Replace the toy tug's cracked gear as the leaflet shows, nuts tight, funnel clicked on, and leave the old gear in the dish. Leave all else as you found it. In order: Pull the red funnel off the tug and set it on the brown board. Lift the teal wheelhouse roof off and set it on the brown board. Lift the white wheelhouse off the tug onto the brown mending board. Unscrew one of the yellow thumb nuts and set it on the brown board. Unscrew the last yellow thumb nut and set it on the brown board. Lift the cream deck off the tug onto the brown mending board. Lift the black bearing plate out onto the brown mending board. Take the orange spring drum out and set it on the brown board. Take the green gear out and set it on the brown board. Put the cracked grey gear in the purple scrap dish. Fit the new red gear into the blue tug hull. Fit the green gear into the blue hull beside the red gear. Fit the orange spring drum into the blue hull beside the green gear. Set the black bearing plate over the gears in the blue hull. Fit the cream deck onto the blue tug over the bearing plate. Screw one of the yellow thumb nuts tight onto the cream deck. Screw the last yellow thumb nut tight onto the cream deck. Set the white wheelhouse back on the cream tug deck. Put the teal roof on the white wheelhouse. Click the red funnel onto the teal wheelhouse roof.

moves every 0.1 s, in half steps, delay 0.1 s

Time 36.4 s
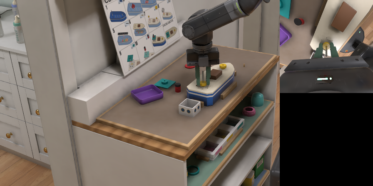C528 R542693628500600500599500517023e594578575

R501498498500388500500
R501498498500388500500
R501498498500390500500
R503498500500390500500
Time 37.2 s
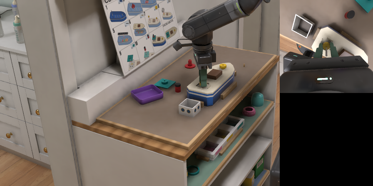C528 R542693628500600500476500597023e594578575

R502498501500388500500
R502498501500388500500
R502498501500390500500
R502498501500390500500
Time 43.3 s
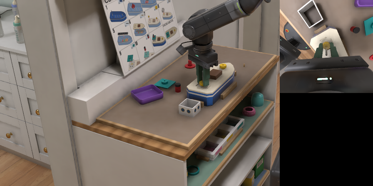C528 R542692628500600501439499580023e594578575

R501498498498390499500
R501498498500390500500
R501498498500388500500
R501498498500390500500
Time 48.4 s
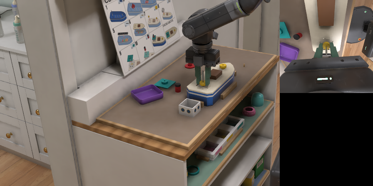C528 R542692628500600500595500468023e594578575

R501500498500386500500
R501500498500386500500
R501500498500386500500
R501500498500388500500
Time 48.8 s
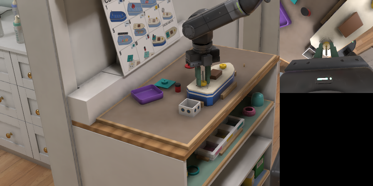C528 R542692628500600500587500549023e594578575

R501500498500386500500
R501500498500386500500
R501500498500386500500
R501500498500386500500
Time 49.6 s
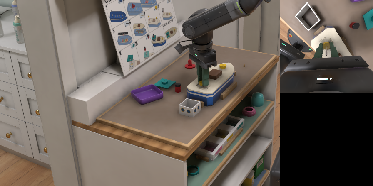C528 R542692628500600500451500587023e594578575

R500500500500386500500
R500500500500386500500
R500500500502386501500
R500500500502392501500
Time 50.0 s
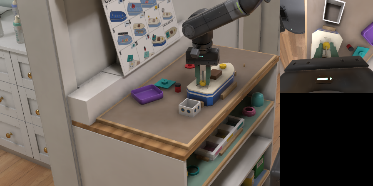C528 R542692628500600500401500511023e594578575

R501500498500404500500
R501498498500430500500
R502494501500466500500
R502492501
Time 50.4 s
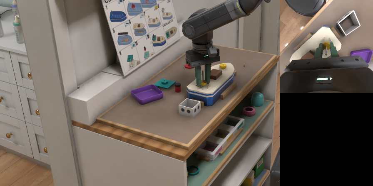C528 R542692628500600500408500461023e594578575

R501490498
R501492498
hold
hold
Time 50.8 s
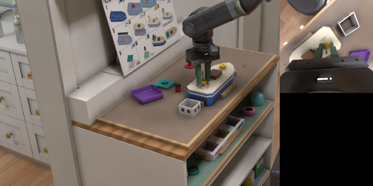C528 R542690628500600500408500461023e595577574

R501488498500508500500
R501476498500518500500
R500460500500534500500
R500448500500548500500
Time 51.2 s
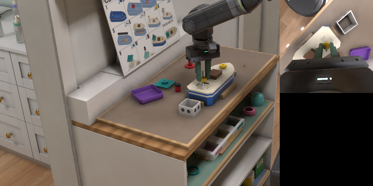C528 R542686628500600500404500474023e597577573

R501442498500554500500
R498446499500558500500
R483466498500560500500
R463486497500566500500
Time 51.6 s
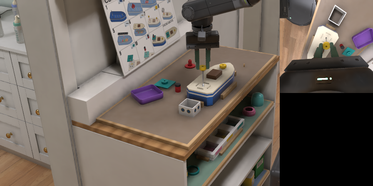C528 R541675628500600500401500516023e601576570

R442506497500582500500
R430520498500600500500
R429534497500608500500
R432542497500610500500
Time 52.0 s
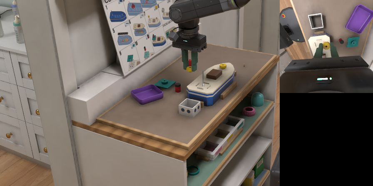C528 R527679627501600500434500575023e590579574

R442552497500610500500
R453562496500610500500
R464574498500608503500
R476582498500604503500
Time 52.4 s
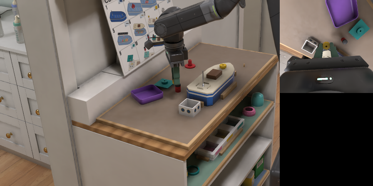C528 R516693627501600500509500600023e578584579

R489576498502586501500
R496562499502562501500
R501540498500536500500
R503520500500518500500
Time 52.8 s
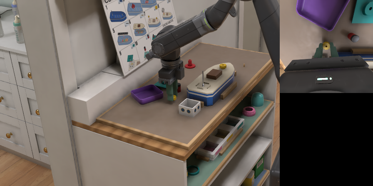C528 R514706627501600500554500584023e570589582

R503506500
R503500500500502500500
hold
hold
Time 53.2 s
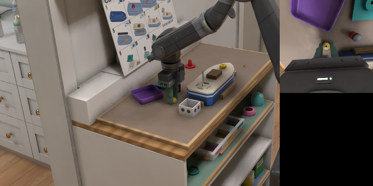C528 R515707627500600500557500582023e570589582

R501500498500500500516
hold
hold
hold
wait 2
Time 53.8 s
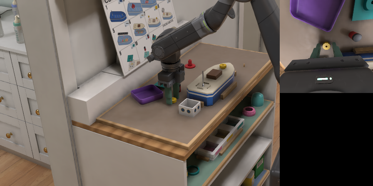C528 R515707627500600500557500582039e570589582

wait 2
R503486500
R503468500500504500500
R503440500500524500500
R504418501500548500500
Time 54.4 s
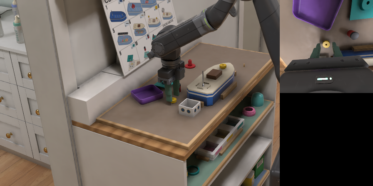C528 R515701627501600500562500578039e573587581

R510402506500572500500
R519400511500588500500
R536410523500596500500
R551428533500602500500
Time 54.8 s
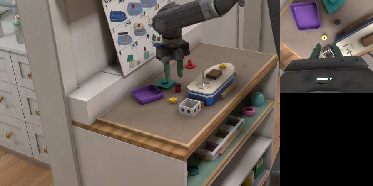C528 R519681630500600500596500528039e584582577

R566460543500606500500
R575490548500606500500
R580510551500606500500
R582516552501606498500
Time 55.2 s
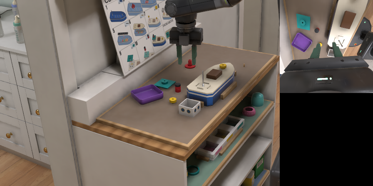C528 R532676639500600499592500461039e590579578

R583518553501608498500
R583520553500606500500
R585520555500602500500
R585520555501596498500
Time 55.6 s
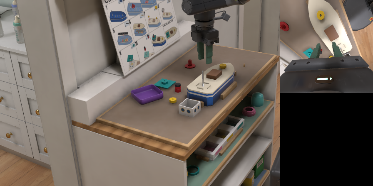C528 R551681652499600499529500404039e596579583

R578522551501580498500
R567522542501562498500
R543522527501538498500
R519518511500518500500
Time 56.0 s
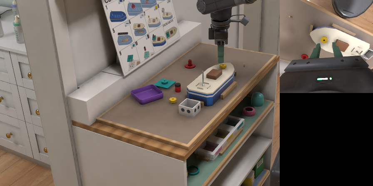C528 R565686661500600500482500402039e598580588

R506510502
hold
R501498498501500498500
R500498497
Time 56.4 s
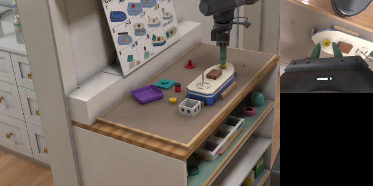C528 R566687662500600500479500402039e598580589

hold
hold
hold
R500512497
R500524497
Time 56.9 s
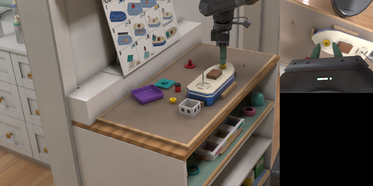C528 R566688662500600500479500402039e597581590

R500528497
R500522497
R501512498
hold
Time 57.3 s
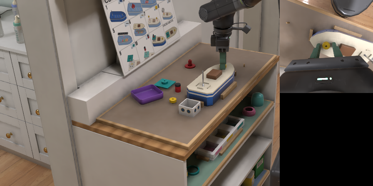C528 R566693661500600500479500402039e596582592

hold
R500498497502500501461
hold
R500498497500500500500
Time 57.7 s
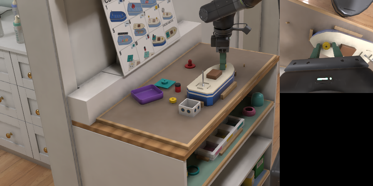C528 R566693661500600500479500402029e596581591

hold
hold
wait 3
R501498498500464500500
R501498498500428500500
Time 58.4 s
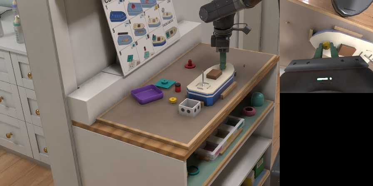C528 R566693661500600500489500401023e596581591

R501498498500404500500
R501498498500392500500
R501498498500388500500
R501498498500386500500
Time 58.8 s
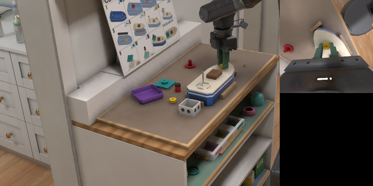C528 R566693661500600500560500420023e596581592

R501498498500386500500
R501498498500386500500
R501498498500386500500
R501498498500386500500
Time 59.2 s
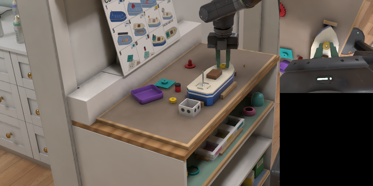C528 R566693662500600500600500492023e596582592

R501498498500386500500
R501498498500386500500
R501498498500386500500
R501498498500386500500
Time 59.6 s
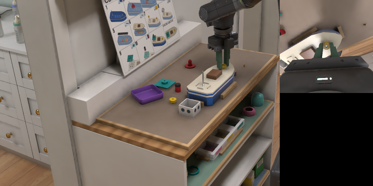C528 R566693662500600500572500569023e596582592

R501498498500386500500
R501498498500386500500
R501498498500386500500
R501498498500386500500
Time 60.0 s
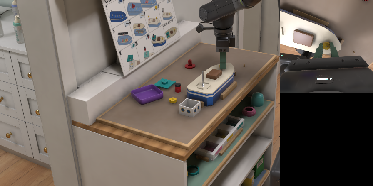C528 R566693661500600500497500600023e596582592

R501498498500386500500
R501498498500386500500
R501498498502386501500
R501498498502386501500
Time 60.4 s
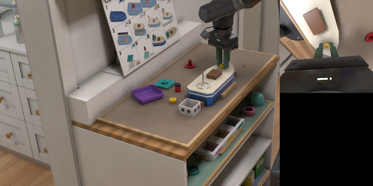C528 R566693661500600500423500564023e596581591

R501498498500386500500
R501498498500388500500
R501498498500398500500
R501498498500414500511
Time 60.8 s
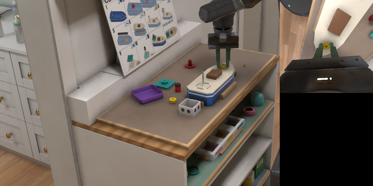C528 R566693661500600500400500498023e596581591

R501498498500448500500
hold
hold
hold
